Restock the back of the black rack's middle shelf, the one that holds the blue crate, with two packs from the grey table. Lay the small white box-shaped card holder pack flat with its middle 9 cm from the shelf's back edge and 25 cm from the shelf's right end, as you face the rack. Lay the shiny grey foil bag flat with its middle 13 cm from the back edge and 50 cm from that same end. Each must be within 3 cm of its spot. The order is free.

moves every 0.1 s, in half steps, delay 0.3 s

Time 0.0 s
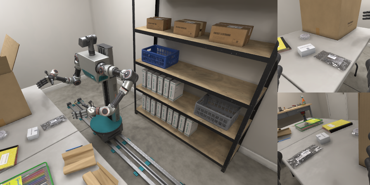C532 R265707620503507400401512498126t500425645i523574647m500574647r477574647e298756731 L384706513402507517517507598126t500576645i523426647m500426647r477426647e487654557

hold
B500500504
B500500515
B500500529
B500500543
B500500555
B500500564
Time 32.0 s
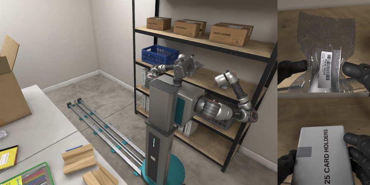C532 R691675568555547569578499437071t500454645i523538646m500542647r477542647e707703490 L641666633569553549555505417046t500535630i523399630m500472631r477398630e548683652

hold
hold
hold
hold
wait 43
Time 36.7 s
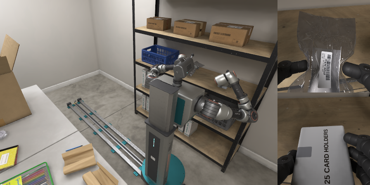C532 R691675568555547569578499437071t500454645i523538646m500542647r477542647e707703490 L641666633569553549555505417046t500535630i523399630m500472631r477398630e548683652

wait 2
R522504524e509486485 L524508516500498500500
R547510552498502500500e519470472 L547518532
R565516566498502502500e521456470 L564524542498496502500
R571516571498502502500e515464485 L571526545498496502500
R573514573498502502500e503484508 L573528547500496502500
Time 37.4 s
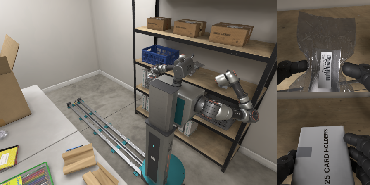C532 R694675572556547568578499437071t500454645i523538646m500542647r477542647e708702488 L644667635569553550556505417046t500535630i523399630m500472631r477398630e549684651

R572512575500502502500 L573526547500496502500
R572514575500502502500 L573526547500496500500
R574516575500502502500 L573528547500496500500e541502486
R572516575500502500500 L573528547500496500500e545500484
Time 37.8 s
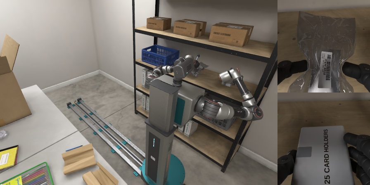C532 R710679587556550566576499436071t500454645i523538646m500542647r477542647e711695486 L660673645566555552558506419046t500535630i523399630m500472631r477398630e556686649

R572514575500504500500 L573526549500496500500e546500481
R572514575498504500500 L573526547500496502500e550496479
R572516575498502500500 L573526547500496502500e552492477
R572514575500502502500 L573526547498496500500e556492472
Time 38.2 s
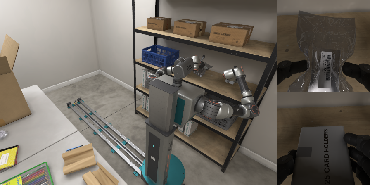C532 R726683603557551564575500434071t500454645i523538646m500542647r477542647e709695494 L676679655563556553561506421046t500535630i523399630m500472631r477398630e566686646

R572514575500502502500 L573524547500494500500e559492466
R570512576500502500500e480456560 L573524545500496500500e561488462
R567514572500504500500e478440558 L569526544500496500500e561482462
R556510559e477442554 L554520535500496500500
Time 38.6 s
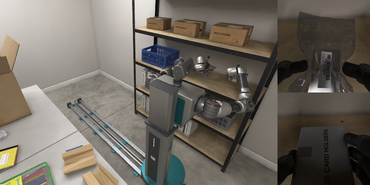C532 R742686619557554562574500432071t500454645i523538646m500542647r477542647e706692506 L692685666560558555563507423046t500535630i523399630m500472631r477398630e577685640

R540504542e476460547 L537510525
R520500520e486480525 L519504510
hold
hold
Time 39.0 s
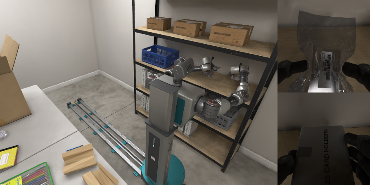C532 R756690633558555561572500431071t500454645i523538646m500542647r477542647e701681519 L706690674558559556566507425046t500535630i523399630m500472631r477398630e590681632

hold
hold
hold
hold
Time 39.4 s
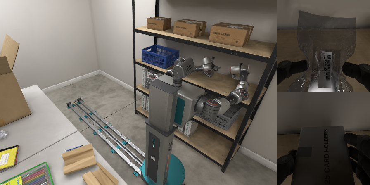C532 R758689635558554561572500431071t500454645i523538646m500542647r477542647e699678522 L707691675558559556566507425046t500535630i523399630m500472631r477398630e593680630

hold
hold
hold
hold
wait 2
